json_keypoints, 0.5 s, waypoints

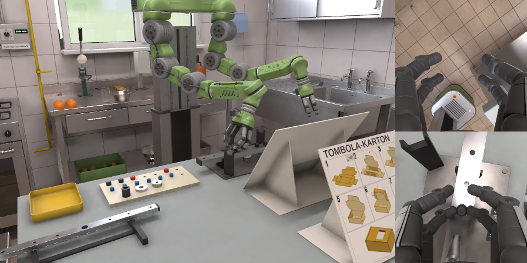R 560 -130 85, 5 -49 -87, -100 -9 -1, 19, tips 18 -17 147, 18 17 147, -18 15 145, -18 -14 145. L 515 423 139, 24 24 -94, 71 -71 0, 57, tips 18 37 146, 18 -36 147, -18 -36 147, -18 37 147. Base. Camera 1503 -951 554, -79 54 -31, 57 82 -1
{"right": {"points": [554.2, -71.0, 189.2, 579.6, -128.4, 85.1, 541.1, -131.8, 84.8], "thumb": [18.3, -17.4, 146.9], "index": [18.4, 17.2, 146.7], "middle": [-18.4, 15.0, 145.1], "ring": [-18.4, -14.2, 145.3]}, "left": {"points": [486.5, 394.6, 252.2, 542.8, 396.0, 139.4, 487.9, 450.6, 139.2], "thumb": [18.4, 37.2, 146.3], "index": [18.4, -36.3, 146.6], "middle": [-18.4, -36.4, 146.7], "ring": [-18.4, 36.9, 146.5]}, "base": [0.0, 0.0, 0.000]}

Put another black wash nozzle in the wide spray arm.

{"right": {"points": [554.3, -72.1, 189.2, 578.8, -130.0, 85.2, 540.4, -133.3, 85.1], "thumb": [18.3, -17.7, 146.8], "index": [18.4, 17.7, 146.7], "middle": [-18.4, 16.1, 145.1], "ring": [-18.4, -15.2, 145.3]}, "left": {"points": [487.9, 394.4, 251.8, 544.2, 395.7, 139.0, 489.2, 450.5, 138.9], "thumb": [18.4, 37.3, 146.3], "index": [18.4, -36.2, 146.6], "middle": [-18.4, -36.3, 146.7], "ring": [-18.4, 37.0, 146.6]}, "base": [-0.1, 0.0, 0.000]}
